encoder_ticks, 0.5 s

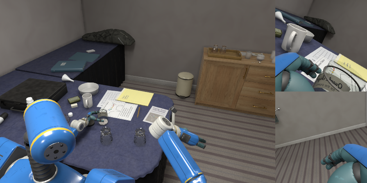R joints -52 99 78 131 -118 104 -20, 425 -491 1207, 79 -17 -59, -34 -92 -18, 96, tips 15 -12 123, 21 106 124, 4 106 125. L joints 29 12 -2 78 16 -33 74, 777 167 898, 61 -69 -38, -75 -66 0, 96, tips 15 11 123, 21 -105 124, 4 -105 125. Torso joints 580. Base. Camera -256 -407 1821, 83 22 -51, 27 -96 2
1460,3172,2939,3538,702,3234,1817,96,15,-12,123,21,106,124,4,106,125,2376,2186,2028,2938,2236,1671,2890,96,15,11,123,21,-105,124,4,-105,125,580,0,0,2048

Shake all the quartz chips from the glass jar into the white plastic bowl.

1460,3171,2940,3539,703,3235,1817,96,15,-12,123,21,106,124,4,106,125,2426,2187,1978,2846,2185,1725,2969,96,15,11,123,21,-105,124,4,-105,125,580,0,0,2048
